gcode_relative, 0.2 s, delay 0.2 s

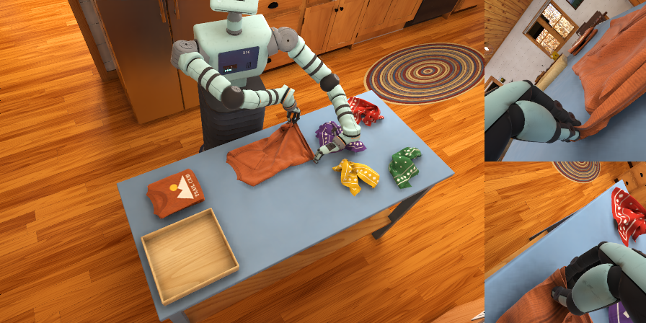R 287 219 890, 21 -20 -96, -18 95 -24, 0, tips 14 37 102, 18 48 105, 3 47 104. L 521 255 864, 9 -40 -91, -21 89 -41, 0, tips 12 -36 105, 19 -42 106, 3 -38 105. Base. Camera 1220 -377 2098, -53 20 -82, 31 95 3

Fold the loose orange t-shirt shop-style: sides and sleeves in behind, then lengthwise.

T1 G91 G1 X5.2 Y1.5 Z-2.4 A-2.0 B-3.5 C5.1 S0.0
T2 G91 G1 X0.0 Y0.0 Z0.0 A0.0 B0.0 C0.0 S0.4
